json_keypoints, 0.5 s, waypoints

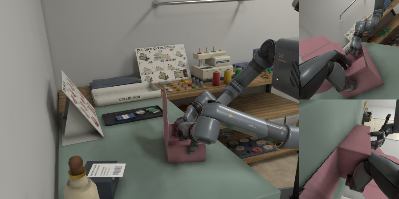R 633 -51 33, 85 -17 -50, 19 98 0, 0, tips 16 37 108, 24 51 109, 6 45 64, -14 43 56. L 626 152 73, 12 -40 -91, -8 91 -41, 51, tips 17 -13 124, 27 -80 124, 6 -80 124, -13 -40 67. Base. Camera 865 1033 581, -11 -94 -33, -99 14 -5
{"right": {"points": [531.3, -31.0, 92.9, 631.5, -60.6, 33.1, 635.4, -41.0, 33.2], "thumb": [15.8, 36.5, 107.7], "index": [24.3, 51.2, 108.9], "middle": [5.6, 45.0, 63.7], "ring": [-13.5, 42.6, 56.5]}, "left": {"points": [612.0, 199.1, 181.9, 623.4, 183.9, 58.2, 629.0, 119.4, 87.0], "thumb": [16.9, -12.9, 124.0], "index": [26.6, -80.3, 124.5], "middle": [5.6, -80.3, 124.3], "ring": [-13.1, -40.4, 67.2]}, "base": [0.0, 0.0, 0.000]}

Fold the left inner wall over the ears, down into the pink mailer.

{"right": {"points": [533.0, -31.8, 80.8, 634.4, -62.4, 23.6, 638.2, -42.8, 23.4], "thumb": [21.6, 54.6, 97.4], "index": [23.3, 34.2, 95.8], "middle": [5.6, 45.1, 63.7], "ring": [-13.4, 42.4, 56.6]}, "left": {"points": [614.0, 189.0, 180.5, 625.2, 183.4, 56.1, 629.1, 117.2, 79.3], "thumb": [16.9, -13.6, 123.0], "index": [26.6, -78.9, 124.5], "middle": [5.6, -79.8, 124.5], "ring": [-13.2, -40.4, 66.5]}}
